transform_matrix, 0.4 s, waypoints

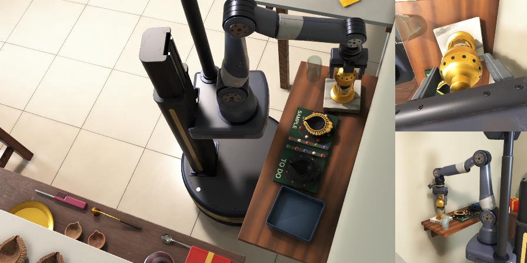R 446 2 150, -1 0 -100, 100 -5 0, 82. Camera 279 -880 1514, -21 43 -88, 98 9 -19
matrix: 0.051 0.999 -0.005 0.446 0.999 -0.051 -0.005 0.002 -0.005 -0.005 -1.000 0.150; gripper: 0.082

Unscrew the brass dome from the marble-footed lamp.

matrix: 0.049 0.999 -0.005 0.446 0.999 -0.049 -0.005 0.002 -0.005 -0.005 -1.000 0.151; gripper: 0.063
